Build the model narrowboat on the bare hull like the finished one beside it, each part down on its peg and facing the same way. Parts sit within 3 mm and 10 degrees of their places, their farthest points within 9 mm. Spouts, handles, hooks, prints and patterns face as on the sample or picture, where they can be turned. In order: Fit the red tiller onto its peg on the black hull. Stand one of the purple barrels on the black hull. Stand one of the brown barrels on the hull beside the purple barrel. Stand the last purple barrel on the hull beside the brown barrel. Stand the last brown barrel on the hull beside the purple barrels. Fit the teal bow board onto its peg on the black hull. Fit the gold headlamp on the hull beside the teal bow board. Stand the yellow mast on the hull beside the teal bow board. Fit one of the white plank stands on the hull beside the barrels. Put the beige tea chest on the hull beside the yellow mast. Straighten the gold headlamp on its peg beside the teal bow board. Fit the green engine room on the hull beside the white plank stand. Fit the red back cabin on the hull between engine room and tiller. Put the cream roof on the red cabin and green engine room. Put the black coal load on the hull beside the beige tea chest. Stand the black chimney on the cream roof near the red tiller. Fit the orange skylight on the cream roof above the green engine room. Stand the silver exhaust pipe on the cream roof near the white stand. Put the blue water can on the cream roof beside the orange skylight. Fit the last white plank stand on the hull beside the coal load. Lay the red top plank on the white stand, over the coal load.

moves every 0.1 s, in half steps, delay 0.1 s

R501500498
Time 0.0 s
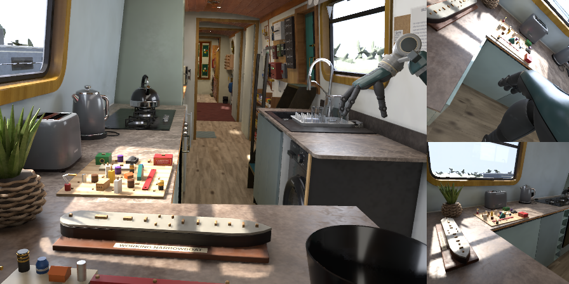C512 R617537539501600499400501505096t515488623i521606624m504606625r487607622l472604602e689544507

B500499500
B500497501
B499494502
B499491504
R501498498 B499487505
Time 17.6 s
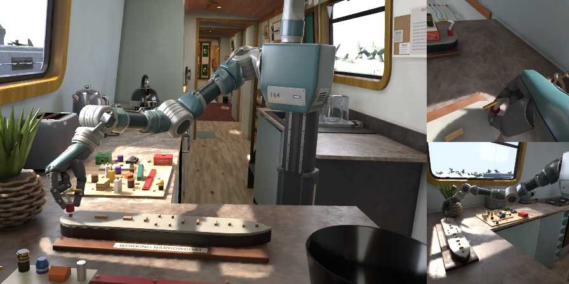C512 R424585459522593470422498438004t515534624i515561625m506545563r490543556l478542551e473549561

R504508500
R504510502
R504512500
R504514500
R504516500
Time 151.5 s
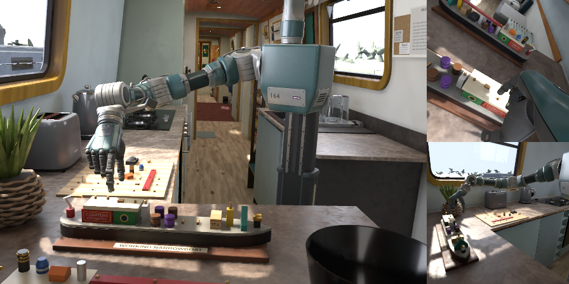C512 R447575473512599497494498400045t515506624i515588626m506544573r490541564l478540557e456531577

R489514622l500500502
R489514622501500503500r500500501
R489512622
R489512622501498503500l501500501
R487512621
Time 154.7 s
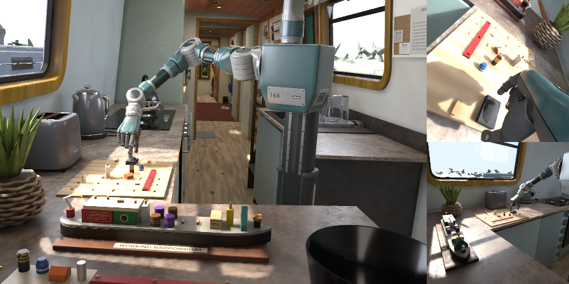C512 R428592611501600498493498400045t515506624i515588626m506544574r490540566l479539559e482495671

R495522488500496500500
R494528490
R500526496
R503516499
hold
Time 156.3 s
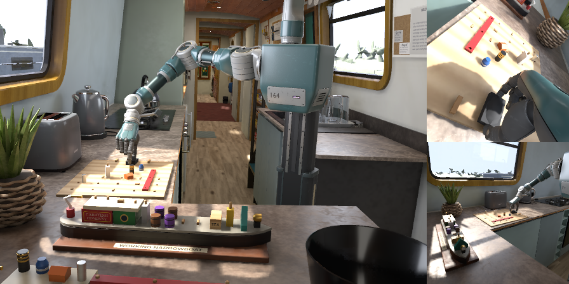C512 R427598610501600498495498400033t515514624i515580625m506544571r490540563l479540557e479498669

Rm500500497r500500497l500500498
R504488497
R504470497m500500497r500501497l500500498
R514458482
R530456455t501511499m500500497r500501498l500501498
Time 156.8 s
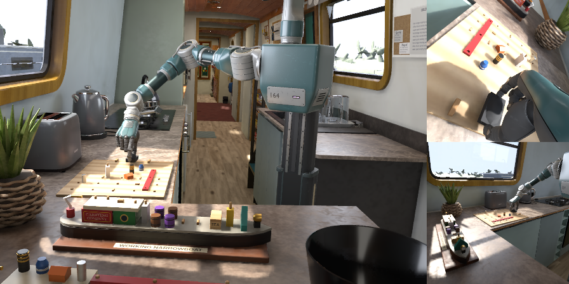C512 R428594609501600498495498400033t515514624i515580625m506544566r490541559l479540554e480497669

R546464425
R558478401m500501498r500501498
R565490392
R568494391r499501499l500501499
R567492393
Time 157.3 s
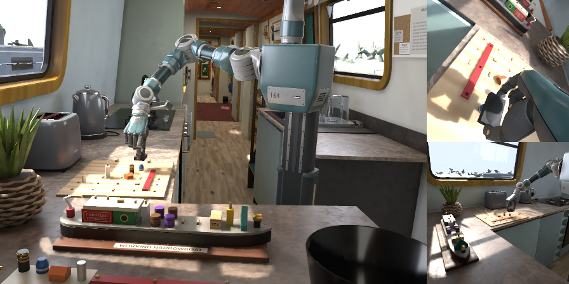C512 R441588587500600498495498400034t515514624i515580625m506545563r490542556l478541552e478491667

R564492394500500500500e455510456
R562492397e458528460
R560492396e459552461
R562492393
R561492390
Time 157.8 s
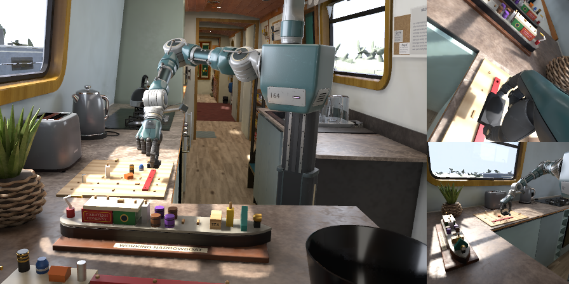C512 R459586556501600499495499400034t515514624i515580625m506545563r490542556l478542551e464500653

R558492388
R556494387
R553492385
R553492385
R551492384
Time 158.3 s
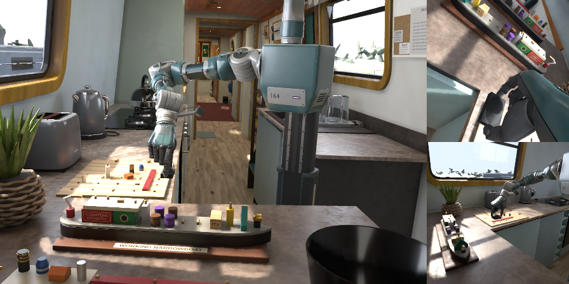C512 R471584528500600499495499400034t515514624i515580625m506545563r490542556l478542551e455519635

R549492383
R545492382e498550373
R544492381499502502500
R544492381
R541492382
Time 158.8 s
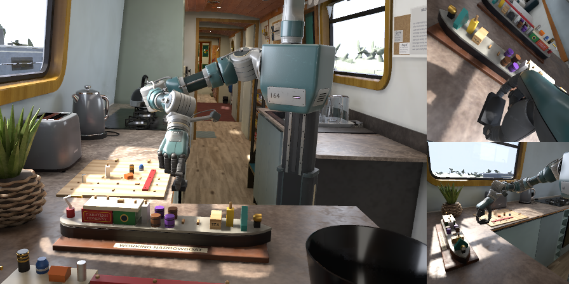C512 R483583496500600499494499400034t515514624i515580625m506545563r490542556l478542551e453536602

R541490382
R541492382
R540492383e543498387
R535494394e543490399
R529500414
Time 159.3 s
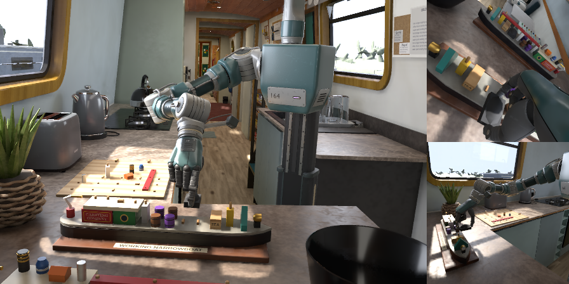C512 R495581462500600500494500400034t515514624i515580625m506545563r490542556l478542551e465539564

R520516445
R510526476
R503520495
hold
hold
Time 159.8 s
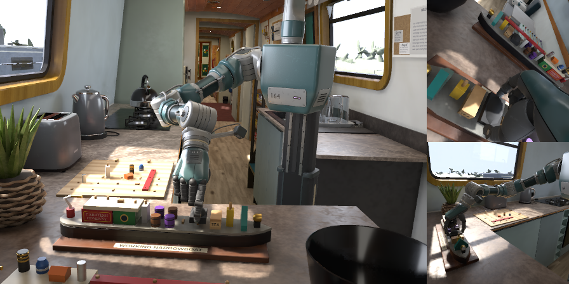C512 R497585454500600499494499400034t515514624i515580625m506545563r490542556l478542551e470540557

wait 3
R504500502
R505500503
Rt502511499i500490499r500501500
hold
R502498501
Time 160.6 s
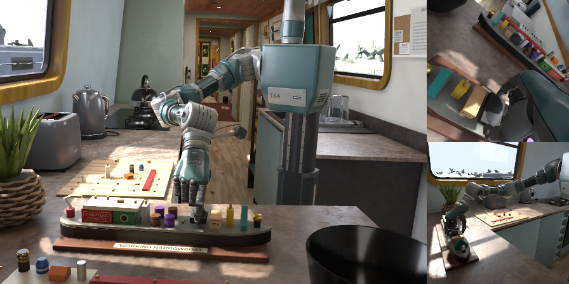C512 R497585454500600499494499400034t515514624i515580625m506545563r490543556l478542551e470541558

Rt501512499i501489499
R499500502501500498500t501524496i502477496m500500501r500500501l501500501
R499502502500498496500t503538489i505464490
R499506502t504543486i506459486
R502508501t503543485i505458485r500500499l500500499
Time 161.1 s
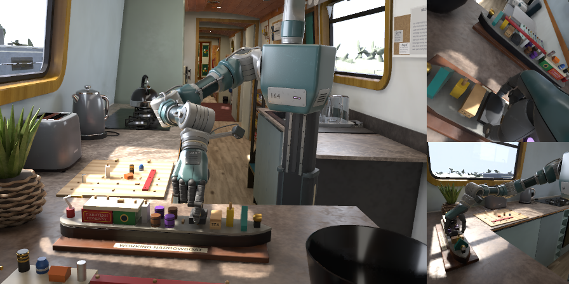C512 R497585454502600499495499400032t516516624i516580625m506545564r490543557l479542552e470541558

R503510499t503542486i506458486m500500499
R504512500t502538489i506462489
R504516502t502532491i501466491
R502524501t503528493i500471493
R503522499t502523495i500476495
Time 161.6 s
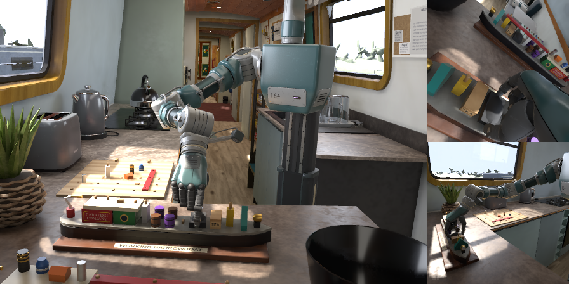C512 R497588454502600498495498400032t515515624i516579625m506545563r490543556l478542551e470542558

Rt502520497i500480497
Ri502481497
R501514503t503523496i502479497
Rt503524496i502478496
R503508504t501511499i500490499
R503500504t500499500i500501500
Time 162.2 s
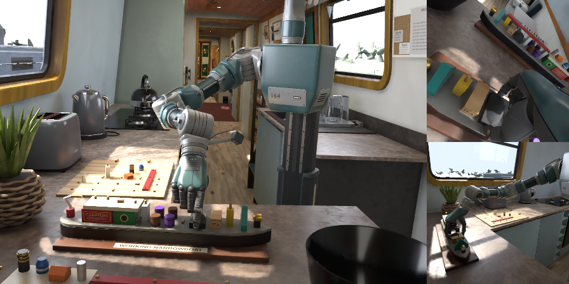C512 R497589454502600499495499400033t514514624i515579625m506545563r490543556l478542551e471542558

R501498503
Rt500498500i500501500
Rt500498500i500502500
Rt500496500i500503500
R504488502t500495500i500506500m500499505r500499502l500500503
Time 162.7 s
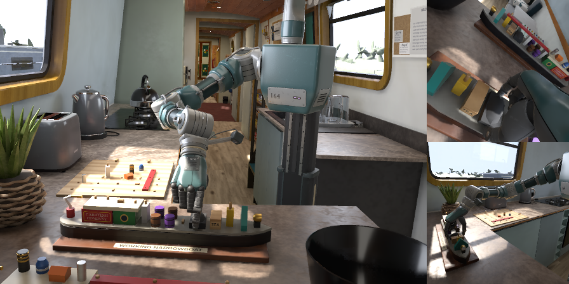C512 R496589454502600499495499400038t514511624i515582625m506545563r490543556l478542551e470542558

R504476502i500504500m500500506r500498506l500499503
R504466500i500502500m500500506r500500505l501498506
R504462500t501500500m500500506r500499503l501499503
R503470499m500499505r500500502l500500503
Rr500500502l500500502
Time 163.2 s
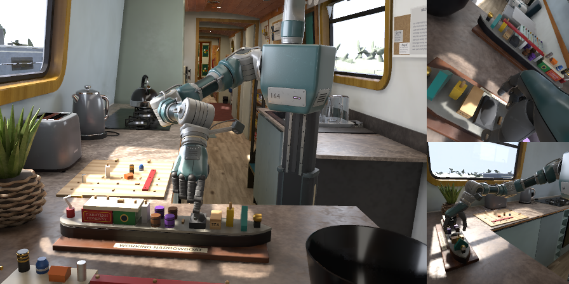C512 R497581454502600499495499400044t515507624i515587625m506544573r490541562l478540557e469539558

Rr500500502
R504500502m500500501r500500502
Rt499501500i500498500r500499503l501499502
R500492509t499507500i500492500r500499502
R494482520t500512500i500487500
R482484544t500511500i500488500
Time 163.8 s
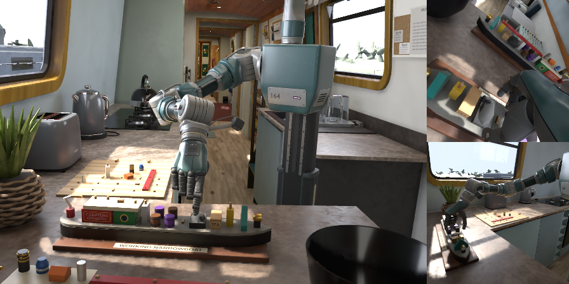C512 R496580455502600499495499400037t515511624i515581625m506544574r490540566l479539560e469539558

R468496571t500510500i500489500e459494567
R456508594t500508500i500495500
R449510607499500502500t500502500i500496500
R447510612t500503500
R446510614500502500500t501504499i501494499l500500499
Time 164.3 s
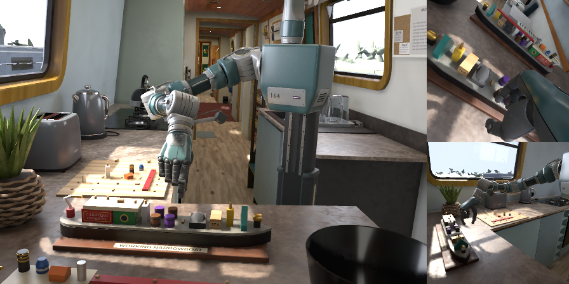C512 R483580481501600498494498400018t515523624i515569625m506544574r490540566l479539560e456538585

R448510613t500499500i500499500
R448510613t500503500i500497500
R447510612500500500500t501514497i502487497m500500498r500500498l500501498
R447510612t500501500i500501500m499500500r500501500l500500501e497448624
R447510612m500500501r500500501l500500501e504436619
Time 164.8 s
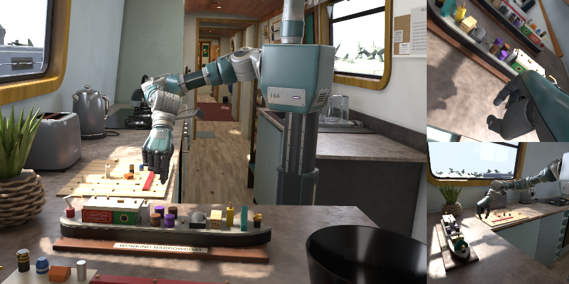C512 R470583508501600497493497400004t516532623i516559624m506544573r490540565l479539558e453533611

R447510612500500500500m500500501r500500501
R447510612500502500500
R447510612
R447510612
R447510612499500502500
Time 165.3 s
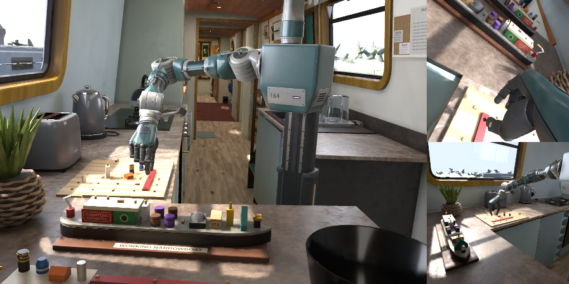C512 R454586538501600497493497400015t515526624i515567625m506544574r490540566l478539560e457515640

R447510612
R447510612500502500500
R449508604
R454508593
R468510571499500502500
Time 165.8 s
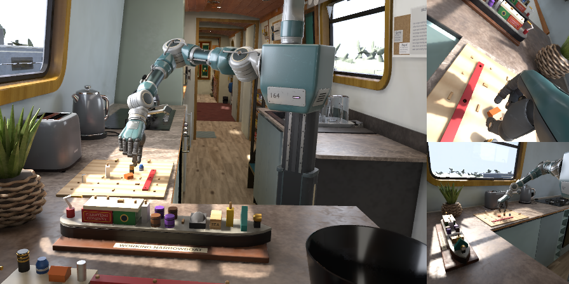C512 R439588568501600496492496400015t515526624i515567625m506544574r490540566l478539560e466497655

R480514548
R492510525
R498504508
hold
hold
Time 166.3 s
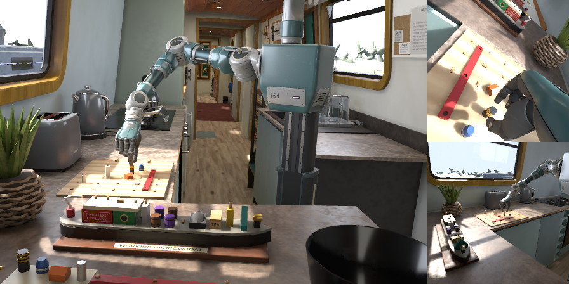C512 R435591577500600495492495400015t515526624i515567625m506544574r490540566l478539560e469494659

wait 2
R504498497
R505498496
hold
R504498497
hold
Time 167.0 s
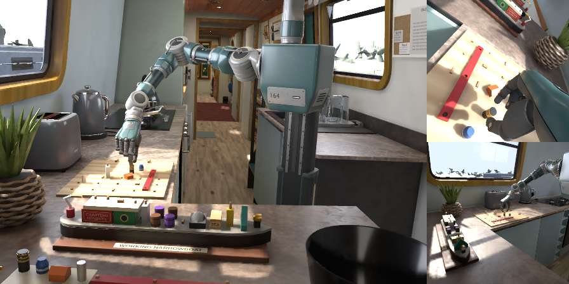C512 R435591577500600495492495400015t515526624i515567625m506544574r490540566l478539560e469494659

hold
R501512498
R498524499500498500500
R498528499
R500522500
R503512499
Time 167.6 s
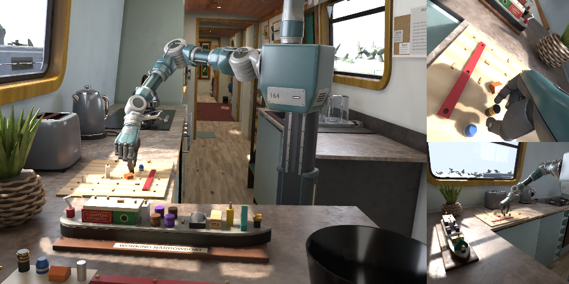C512 R434596576501600495493495400015t515526624i515567625m506544574r490540566l478539560e467498657

hold
R503498499
hold
Rt500502500i499498500
Rt500505500i500496500
hold
Rt500504500i500496500
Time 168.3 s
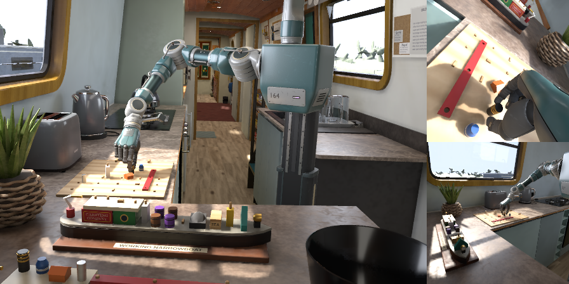C512 R434597577500600495493495400010t515529624i515565625m506544574r490540566l478539560e467498657

Rt500503500i500496500
Rt500503500i500496500
Rt500503500i501495500
Rt500500499i500499500
Rt501505498i501495498m500500499r500500499l500500499
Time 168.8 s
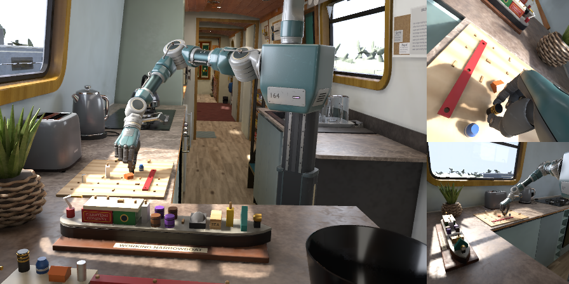C512 R434597577500600495493495400005t515532624i516561626m506544574r490540566l478539560e467498657

Rt501510497i501490496m500500497r500500497l501500497
Rt501512497i502489496
Rt501512497m500500497r500500497l501501497
R504494497m500500497r500500497
R504480497m500500497r500500497l500500498
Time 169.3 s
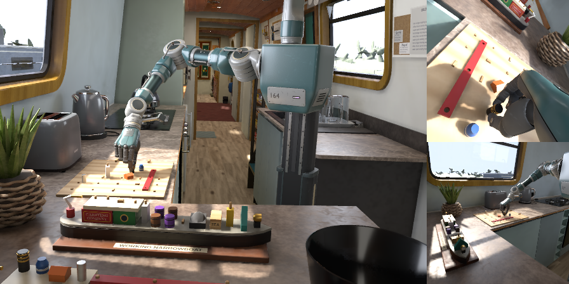C512 R434597577500600495493495400003t515533624i516559625m506544571r490540563l479539557e467498657

R504462493m500500497r500500497l500500498
R504452466
R507452434m500500497r500501497l500501498
R508466403
R507476382t502511497m500500497l500501498
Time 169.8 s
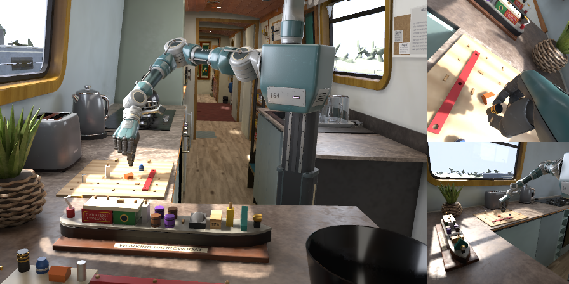C512 R434588570500600495493495400003t515533624i516559625m506544567r490540559l479540553e467496656

R506482375m500500497r500501498
R506480375
R507480378e462566422
R507480378m500501499r499502499l500501499
R507480378
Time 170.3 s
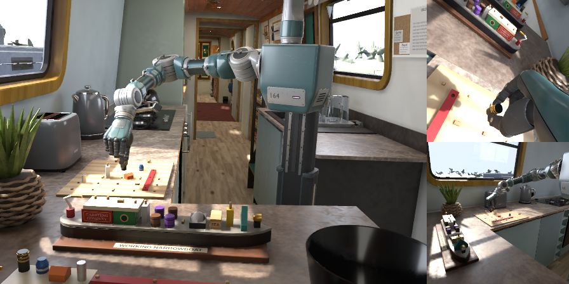C512 R435583537501600496492496400003t515533624i516559625m507544563r490542556l478541551e456514640

R507482378
R507480378500502500500
R507482378
R507482378
R507480378
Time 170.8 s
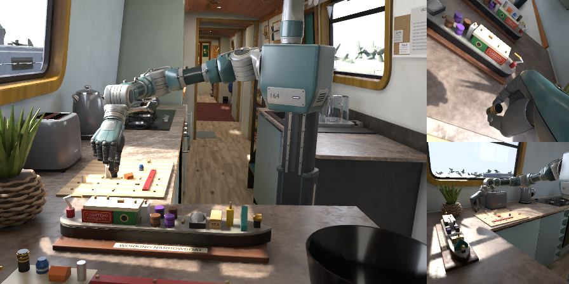C512 R436578504501600496492497400004t515533624i516559625m507545562r490543555l478542551e450526611

R506480379e511504379
R507480382e518496379
R507482391e525494387
R507486404e530494398
R505494430e528494424
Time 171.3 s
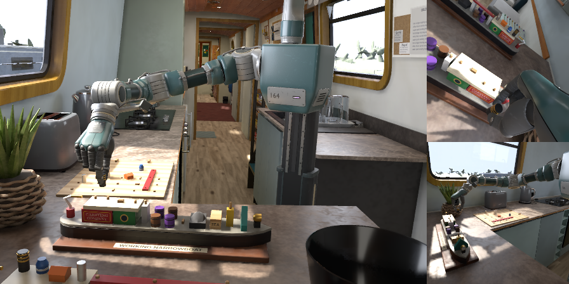C512 R438574472501600497492497400004t515533624i516559625m507545562r490543555l478542551e454527579

R502502456
R501504480
hold
hold
hold
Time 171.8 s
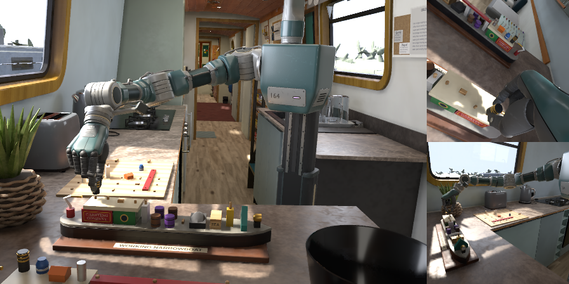C512 R438573461501600496492496400004t515533624i516559625m507545562r490543555l478542551e458526567

hold
hold
hold
R504498505
hold
hold
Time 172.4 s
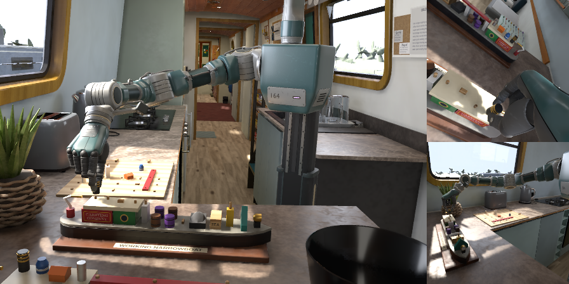C512 R438574461501600496492496400004t515533624i516559625m507545562r490543555l478542551e458526567

hold
R501502498t503514496i502488496
R502506496t503517494i502485494
R502508496
R503508499t502517494i502484494
R504508502
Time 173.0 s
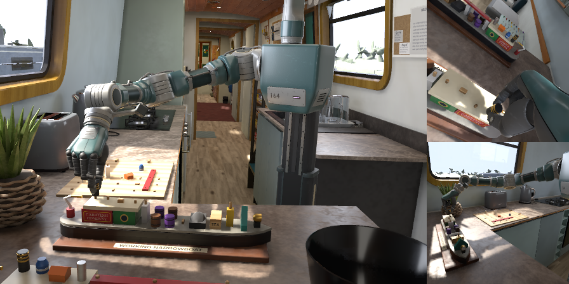C512 R437575461501600496492496400003t516534624i516559625m507545562r490543555l478542551e459527566

R504512502
R504516500
R504522500
hold
R504516502
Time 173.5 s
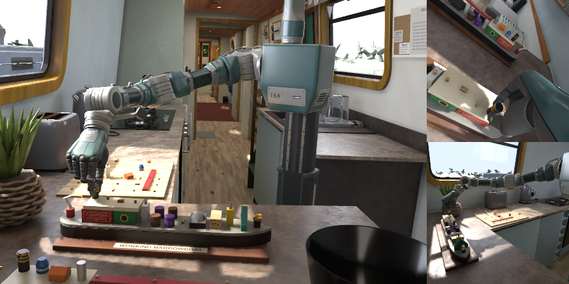C512 R437577461501600495492496400003t516534624i516559625m507545562r490543555l478542551e459528566

hold
hold
R504506502t501513496i502488496
R504500502t501504499i501496499
R504500502t500499500i500501500
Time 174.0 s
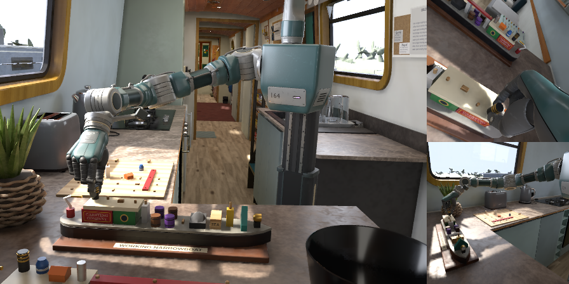C512 R437577461501600496492496400003t516534624i516559625m507545562r490543555l478542551e459528566

R504500502t500499500i500501500
Rt500499500i500502500
R504494502t500498500i500502500
R504476502t500494500i500506500m500500502r500499501l500499501
R505456507499502502500t499490500i499510500r500499502
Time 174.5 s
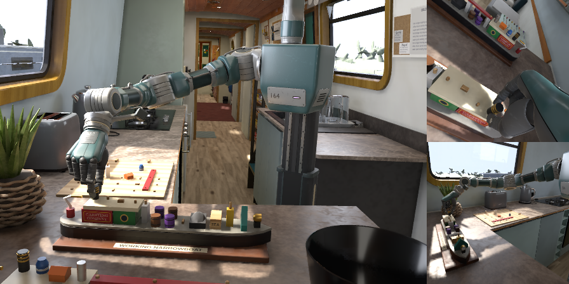C512 R437577461501600496492496400007t516531624i516562625m507545562r490543555l478542551e459528566

R505448534499508502500m500498507r500498506l501498505
R503452569500514500500i499505500m500498508r500499504l501499503
R500480601500520500500i500502500m500499507r500499507l501499506
R500510622500524500500m500501505r500499505e469498621
R501526629501526498500m500500502r500499504l500499504
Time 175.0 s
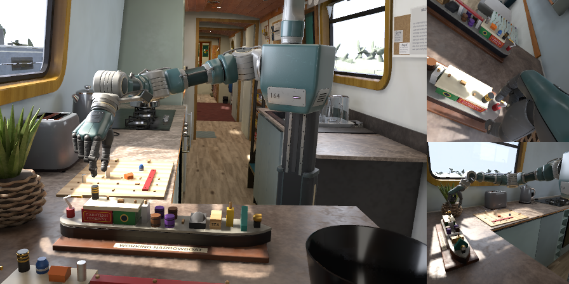C512 R437567473499600496482496402021t515522624i515572625m507543571r490541562l478540556e453525581

R503526630501526498500m500500502
R504526628503526499500r500500501
R504526628503526499500
R501526629503526499500l501500500
R501526629503526499500
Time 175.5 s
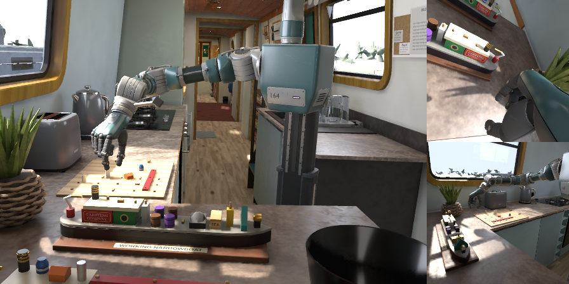C512 R436574508498600496459496409022t515521624i515573625m507543574r490540566l478539559e450523615

R501526629503526499500
R501526629500526500500
R499524628500526500500
R501526624503526499500
R501534611503524499500
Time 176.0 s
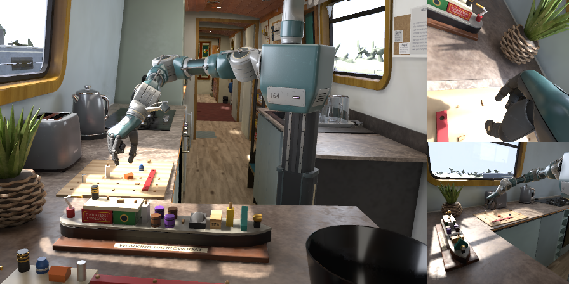C512 R435581543497600497438496422022t515521624i515573625m507543574r490540566l479539559e458510644

R501540590501520498500
R500546556501512498500
R501546523
R504530505
R503510499
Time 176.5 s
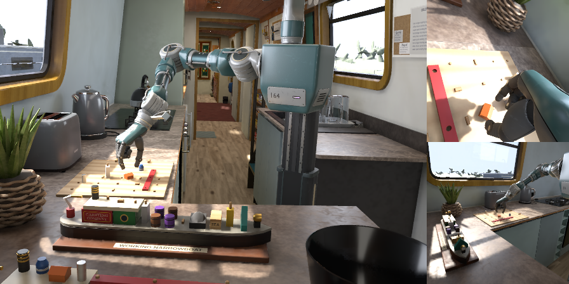C512 R435592563498600498427497432022t515521624i515573625m507543574r490540566l479539559e463502652

hold
hold
hold
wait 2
R500498500
hold
